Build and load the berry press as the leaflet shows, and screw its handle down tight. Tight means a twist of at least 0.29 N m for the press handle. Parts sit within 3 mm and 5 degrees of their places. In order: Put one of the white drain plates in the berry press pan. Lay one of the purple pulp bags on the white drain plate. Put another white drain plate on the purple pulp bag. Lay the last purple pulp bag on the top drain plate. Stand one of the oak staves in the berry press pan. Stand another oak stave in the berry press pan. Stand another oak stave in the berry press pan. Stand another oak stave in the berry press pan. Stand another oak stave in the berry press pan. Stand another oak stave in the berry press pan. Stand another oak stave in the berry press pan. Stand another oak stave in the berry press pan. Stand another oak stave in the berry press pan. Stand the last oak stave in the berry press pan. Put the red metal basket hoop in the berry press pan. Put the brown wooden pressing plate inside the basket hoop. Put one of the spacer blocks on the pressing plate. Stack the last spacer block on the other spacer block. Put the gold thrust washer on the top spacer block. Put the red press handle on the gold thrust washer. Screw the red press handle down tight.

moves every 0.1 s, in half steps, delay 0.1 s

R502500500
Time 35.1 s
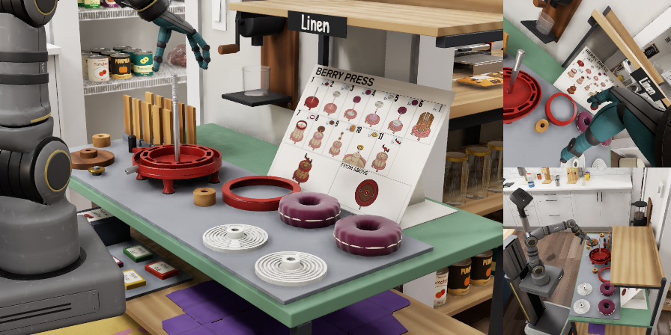C517 R463561613500600500591500542081t513490603i518589604m503590605e414520526

R508510490502496502500
R516528476505492505500
R528554456508482509500
R539580439513474514500
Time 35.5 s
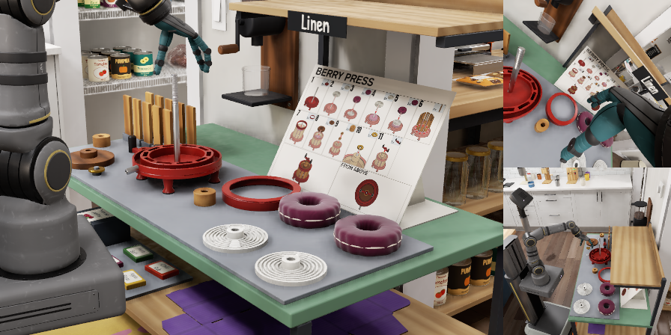C517 R465565611498600502589501546081t513490603i518589604m503590605e413520523

R549600427515468515500
R553608420518466517500
R555612420518464519500
R555612420518464521500
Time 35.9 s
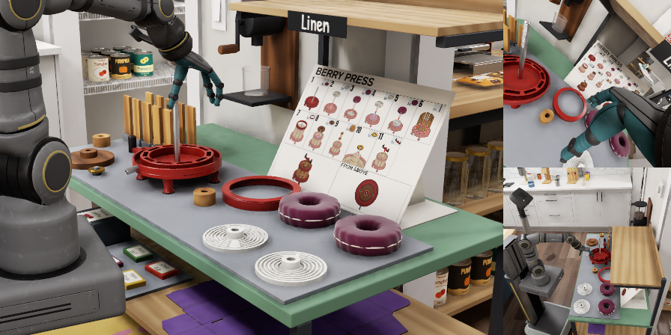C517 R472582599487599509578504562081t513490603i518589604m503590605e412521515

R555616420518462521500
R555616420518462521500
R557616419518460519500
R562610422520462516500
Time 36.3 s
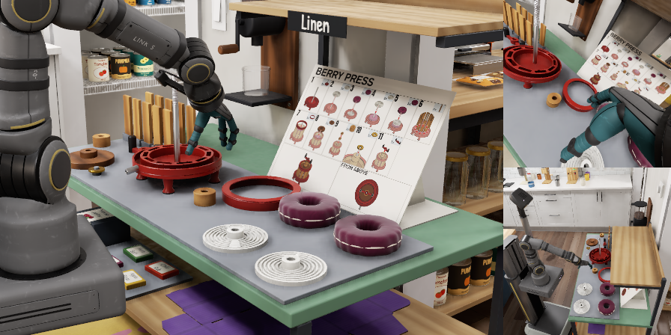C517 R480601586471595514562507578081t513490603i518589604m503590605e419521522

R563602426523464514500e592550688
R562594431523466512500e617576658
R551584439518472511500
R537568452512478510500
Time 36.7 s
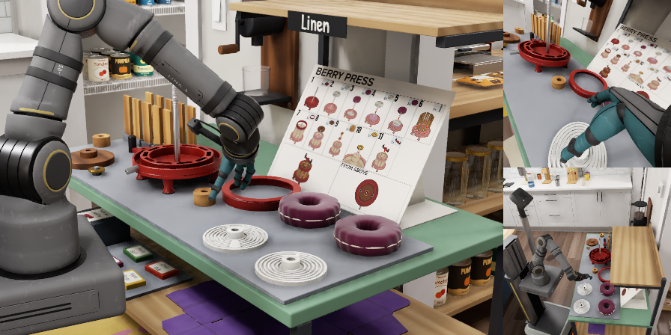C517 R490617574461590518545502589081t513490603i518589604m503590605e436530549

R520544469507486507500
hold
hold
hold
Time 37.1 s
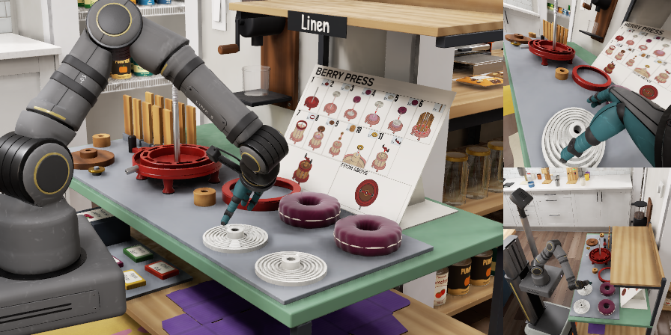C517 R492623570457588518539500592081t513490603i518589604m503590605e444536552

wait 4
Ri499500500m500493500
Ri497500500m500474495
Ri496500500m501456478
Ri496500500m502457461
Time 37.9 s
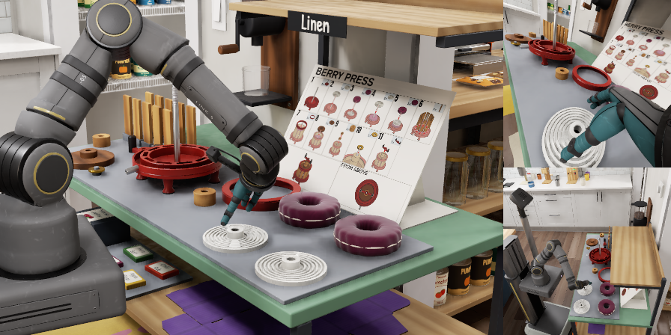C517 R492623570457588518540500592078t513490603i516589604m504571603e444536551

Rm501475464
Rm501492483
Rm500499493
hold
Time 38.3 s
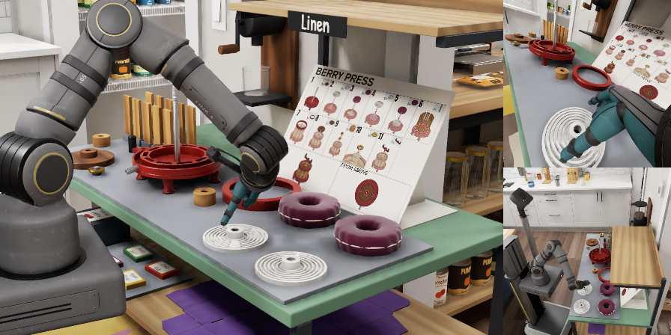C517 R492623570457588518540500592060t513489603i513588604m505537564e444536551

R502502500t500503501i500497501m500500497
R502508500t500508501i500491501
R500514500t500511501i500488501
R500520502t500512500i500490499
R500522502t500511500i500495499
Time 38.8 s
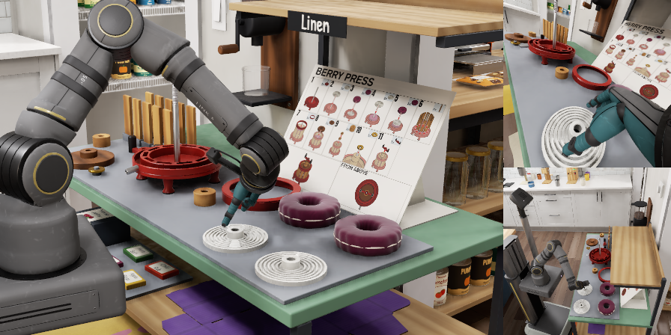C517 R492624571457588518540500592045t513499605i513576607m505537562e445537552

R500522502t500506500i500494499
R500522500t500506500i500496500
R500522500t500502500i500499500
R500522500i500498500
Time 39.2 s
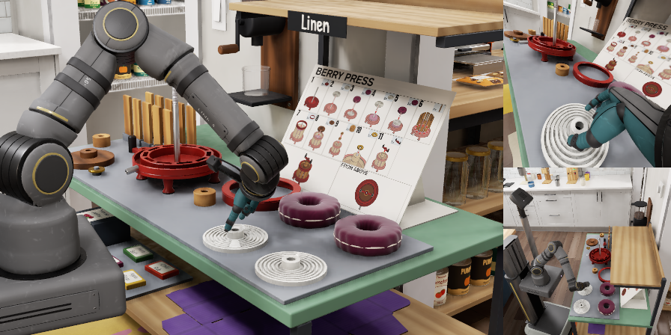C517 R492628571457588518540500592033t513508605i513570605m505537562e447538553

R500520500t500506500i500493500m500500499
R500518498t500502500i500498500m500499500
R500514500t500504500i500495500
Rt500504500i500495500
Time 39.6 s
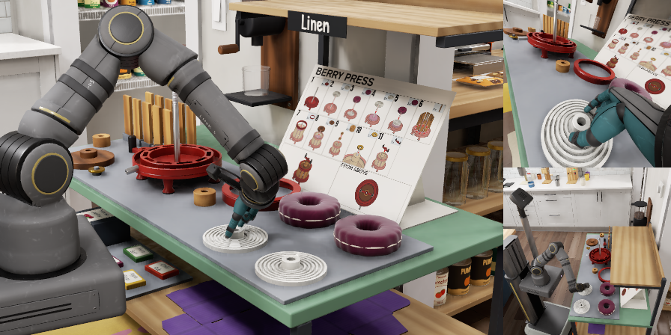C517 R492632571457588518540500592027t513511605i513566606m505536562e448540554

R502504500
Rt500504500i500494500m500501500
Rt500504500i500494500
Rt500504500i500494500
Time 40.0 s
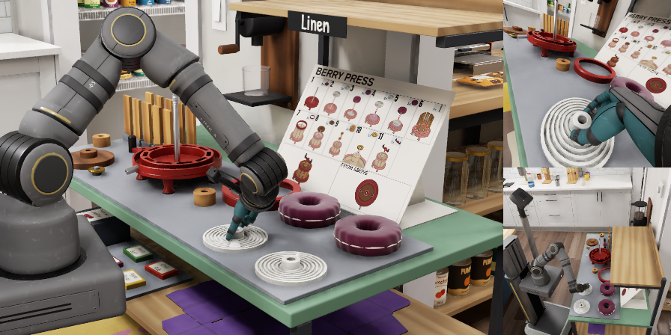C517 R492632571457588518540500592020t513516605i513560606m505536562e448540554

Rt500505500i500494500
Rt500502499i500496499
Rt500507498i501491497m500500499
Rt501513497i502487496m500500497
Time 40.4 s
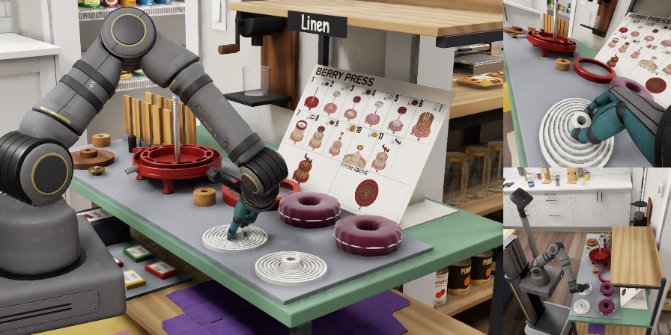C517 R492632571457588518540500592017t513517604i513556605m505537562e448540554

R500490500t501515497i502487496
R498476502m500500497
R493456518m500500497
R485440538e454466495
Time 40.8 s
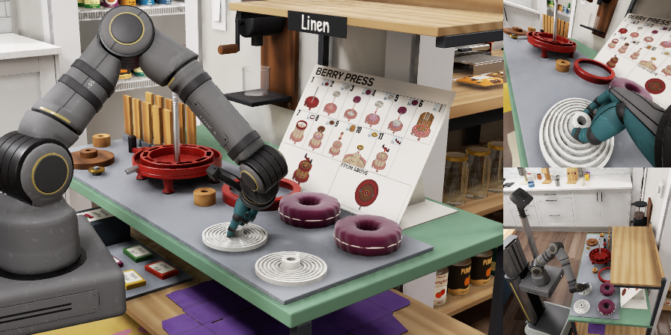C517 R492630572457588518540500592016t513518604i513556605m505537558e447539553

R476422564m500500497
R469408582
R465400593
R464396595m500500498
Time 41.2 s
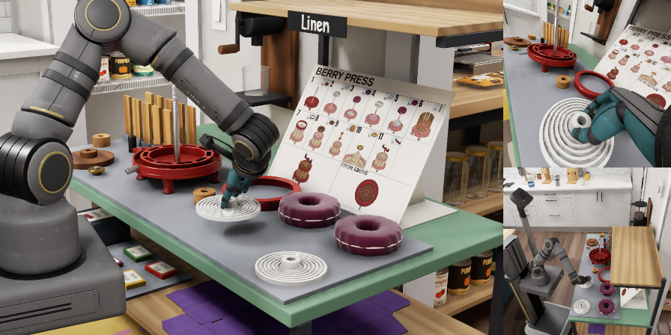C517 R487616584457589518540500592016t513518604i513556605m505537555e435531550

R464394597
R464394597
R462394597m500501498
R462394597e463486479
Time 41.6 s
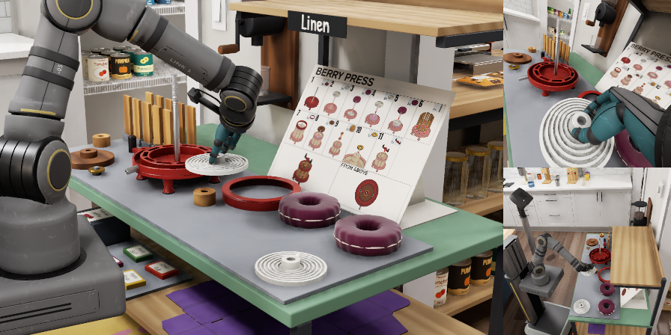C517 R481599600457589518540501592016t513518604i513556605m505537554e426525544

R462394597
R462394597
R463396599
R459400602
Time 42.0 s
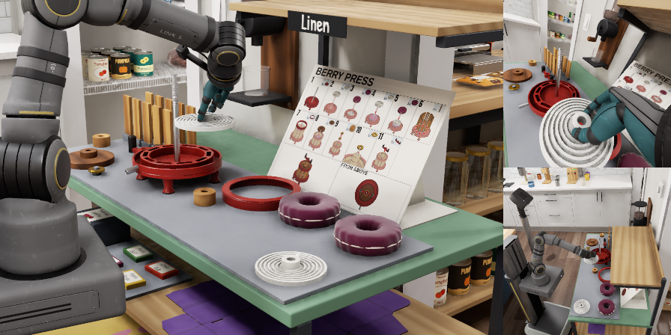C517 R475581616457589518540501592016t513518604i513556605m505538552e422524543

R454410607
R449420610
R446434617e489524557
R445452623e492532571
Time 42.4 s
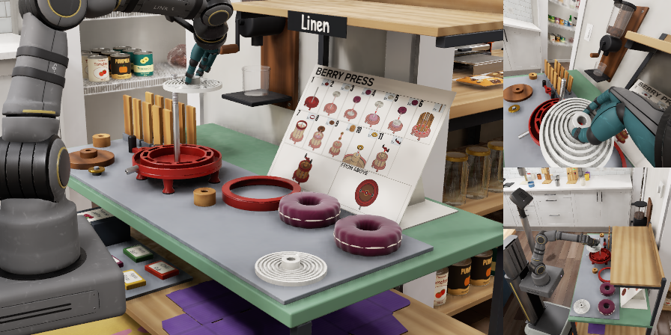C517 R467567634457589518539501592016t513518604i513556605m505538552e420526549

R448474627e495542578
R451492624e503548579
R462506605e507548568
R473510579e508540551
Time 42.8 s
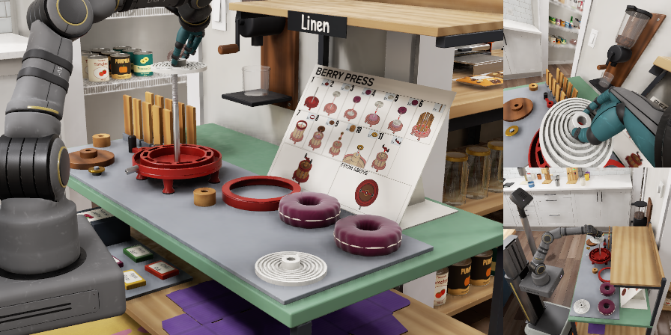C517 R458564655457589517539501592016t513518604i513556605m505538552e420534562

R485508548
R494504522
R499500506
hold
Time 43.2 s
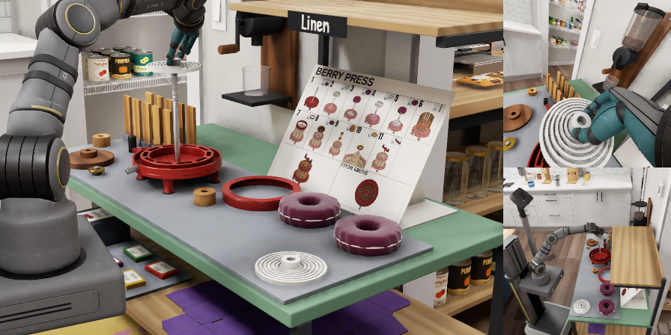C517 R456566661457588518540500592016t513518604i513556605m505538552e421537566

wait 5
R504498497
R503496495
hold
hold
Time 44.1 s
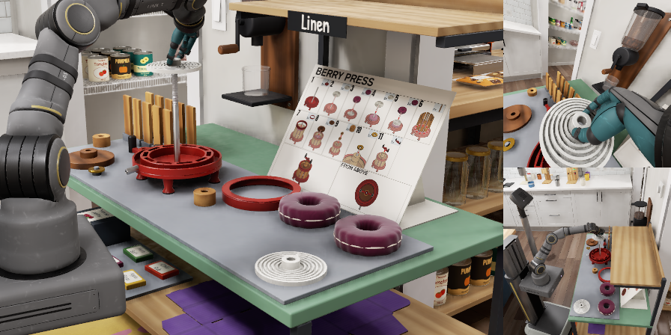C517 R456566661457588518540500592016t513518604i513556605m505538552e421537566

R502498498
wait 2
R502512502
R503528504498500500500
R503544504
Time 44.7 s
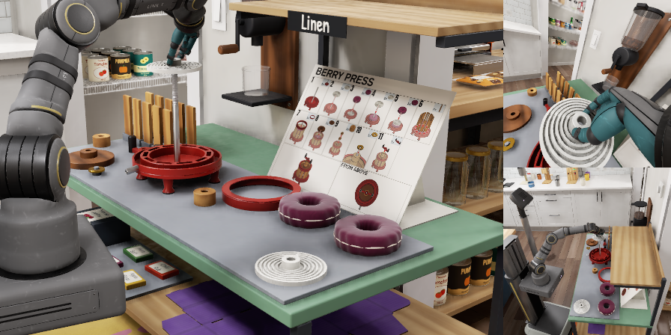C517 R456567661457588518540500592016t513518604i513556605m505538552e421537566

R502554502t502514497
R502570500
R502588498
R502602498
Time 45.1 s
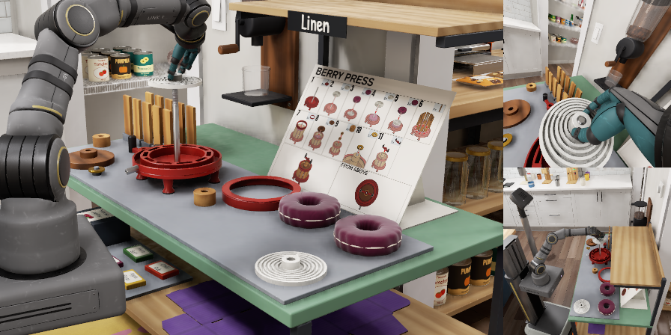C517 R456578662457588518540501592016t514518604i513556605m505538552e420538567

R502608498e493512514
R502608498
R502608498
R502608498
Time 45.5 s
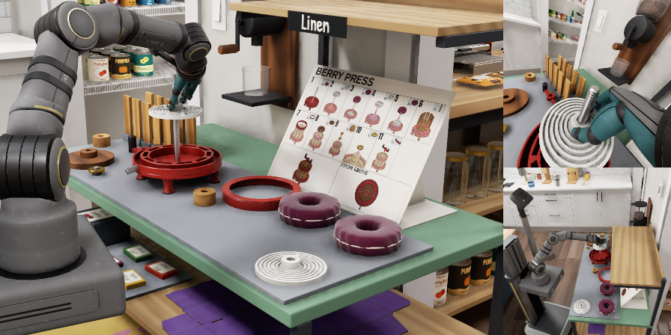C517 R456596662457589517539501592016t514518604i513556605m505538552e420540569

R502608498
R502604498
R502596498
R502574498e506526519
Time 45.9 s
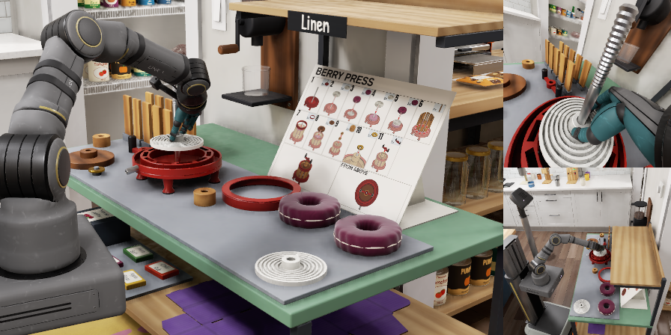C517 R456614662457589517539501592016t514518604i513556605m505538552e422544572

R502552498t501511498i501491498
R502528498t500504499i500497499
R500512498t500499500i500501500
Rt500498500i500501500
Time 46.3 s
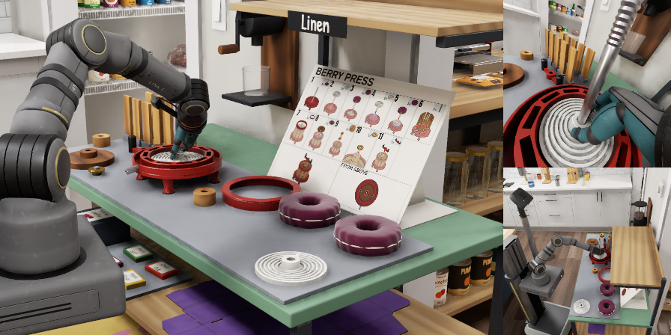C517 R456621661457589517540501592018t514517604i513557605m505538552e422547574

Rt500498500i500501500
Rt500498500i500502500
Rt500495500i500507500m500500502
Rt499493500i500511500m500499505
Rt499496500i500509500
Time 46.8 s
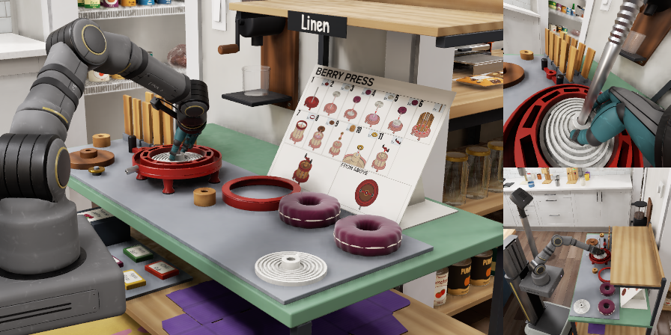C517 R456621661457589518540501592027t513512604i513564605m505538554e422547574

R502500500m500500505
Ri500501500m500500505
R507488496
R517466493m500499503
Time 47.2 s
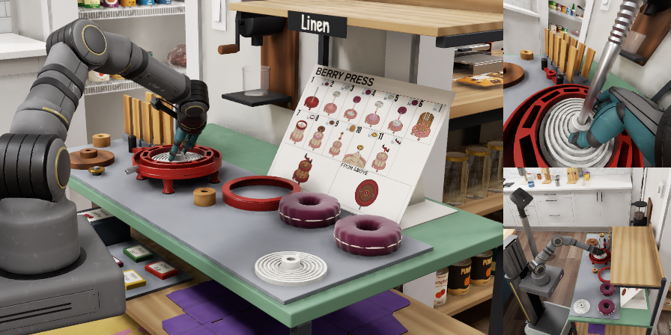C517 R456621661457589517540501592030t513510604i513569605m505537561e422547574

R531450484500502500500
R546444473500504500500
R562456453500510500500
R582468433500516502500
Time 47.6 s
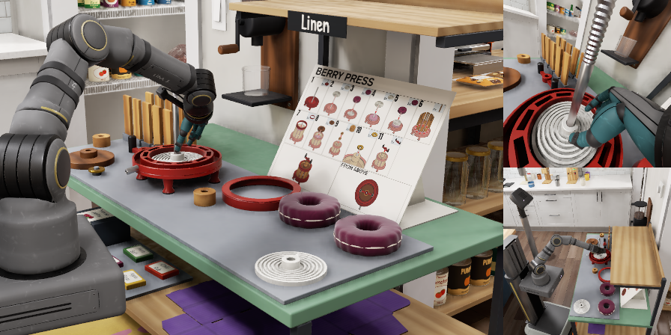C517 R463613658458589518541501591030t513510604i513569605m505536562e424544572

R600480417501522504500e523478473
R610486407501526504500e526482475
R613490404501528504500
R611492400501530504500
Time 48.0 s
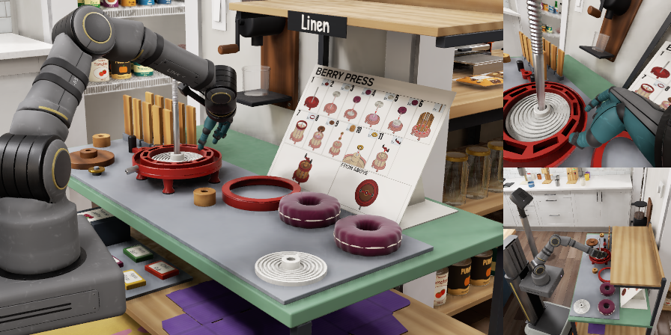C517 R480610644459588525554501584030t513510604i513569605m505536562e428540567

R611496400501532504500
R610498399501532504500
R610504399501534504500e536502485
R608508399501536504500e536506487
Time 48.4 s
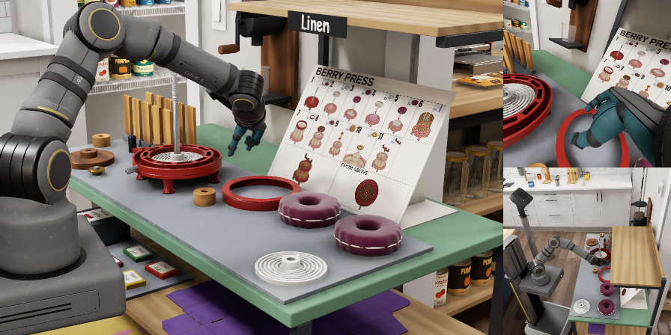C517 R498610628462587533568502573030t513510604i513569605m505536562e434539563

R608512397501538506500e538510488
R606514397501538506500e542512487
R608514395503538505500e547516489
R606516397503536504500e549522488
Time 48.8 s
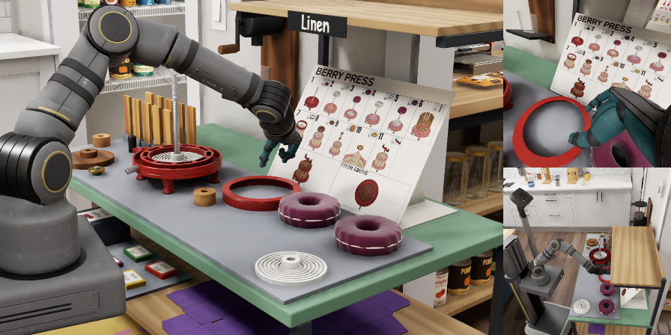C517 R516612612467585541582504557030t513510604i513569605m505536562e441541561

R606518397503536504500
R606516397501534504500
R606514397501534504500
R606514397501532504500
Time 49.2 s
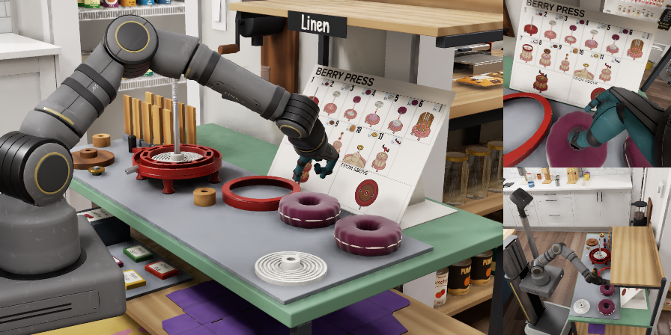C517 R533615595474584548591506540030t513510604i513569605m505536562e450546558

R606514397500530502500e562546475
R606514397500530502500e566552471
R602514400500528502500e562556465
R598514407502528502500e561556457
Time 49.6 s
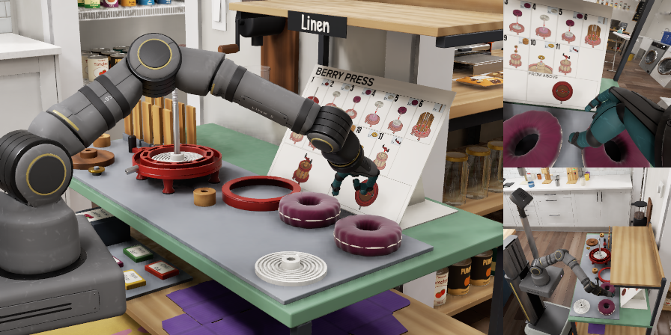C517 R551617578481583552597508524030t513510604i513569605m505536562e461554553

R582512420502524502500e553552457
R563510438502518502500
R541506461500512500500
R520504480500506500500
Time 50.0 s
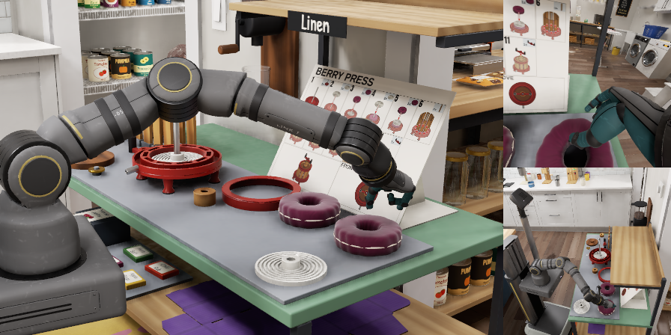C517 R563619567485583554599509513030t513510604i513569605m505536562e469562547

hold
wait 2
R500498500
hold
hold
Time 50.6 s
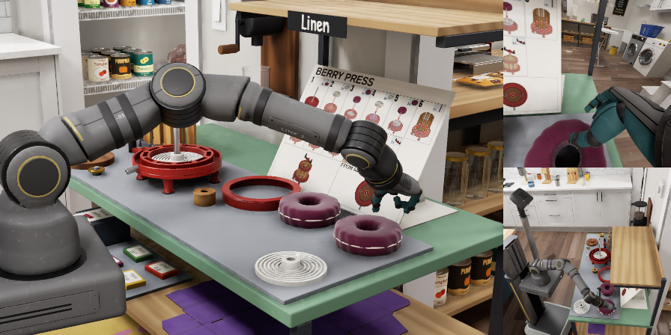C517 R564619566486583555599509512030t513510604i513569605m505536562e469562546

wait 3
R498500500
hold
hold
R500498500
hold
hold
Ri500501500m500500501
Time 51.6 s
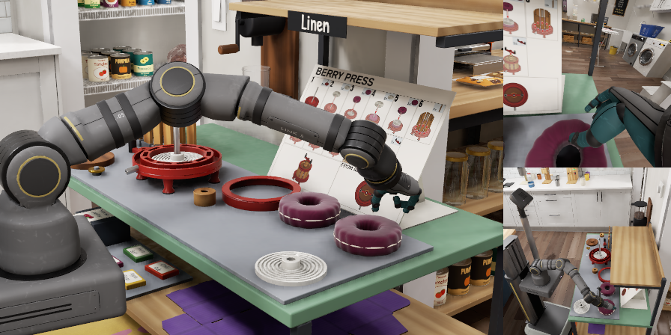C517 R564619566486583555599509512030t513510604i513569605m505536562e469562546

Rt500495501i501506501m499501510
Rt500488501i503512501m499510528
Rt500483499i504517499m498535539
Rt500485498i502511499m499546532
Ri502508498m499538514
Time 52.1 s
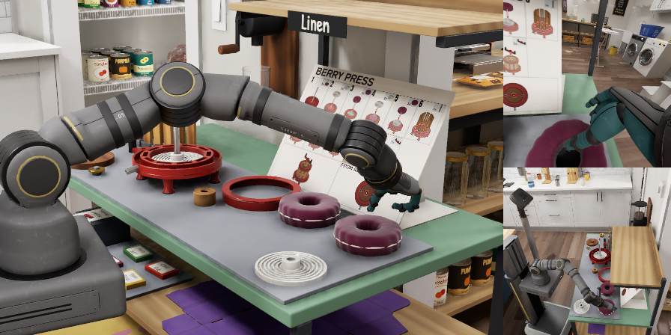C517 R564619566486583555599509512061t513496605i516584606m504556599e469562546

Ri502504499m500521501
Rm500512499
hold
R500504500t500505501i500495501m500493500
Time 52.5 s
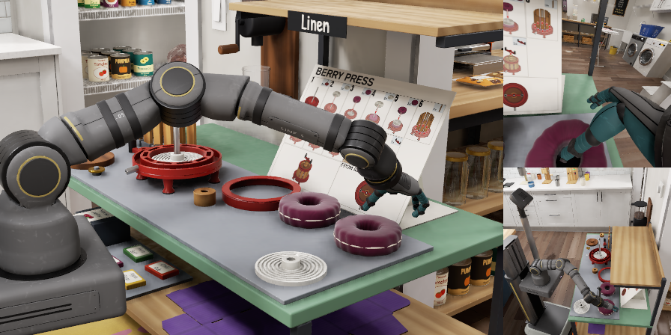C517 R564619566486583555599509512081t512490603i518589604m503588605e469562546

R500514500t500510501i500489501m500489500
R500526500t500514501i500488501m500489500
R500532500t500506501i500496501m500501500
R500534500t500509501i500496501m500497500
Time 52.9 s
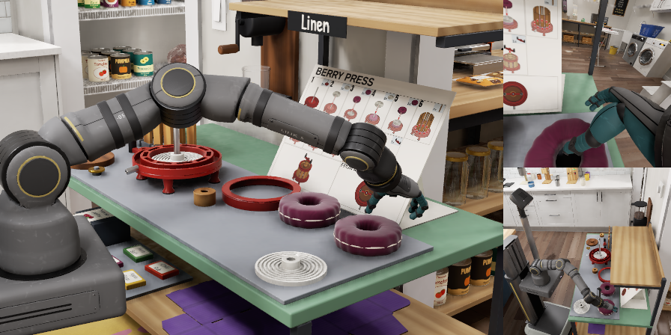C517 R564622567486583555599509512064t513501605i518578606m503578606e470563546

R498532500t500501500i500499500
R500530500t500501499i500500499m500496500
R500526500t500500499i500500499m500496500
R500522500t500506500i500494500m500491500
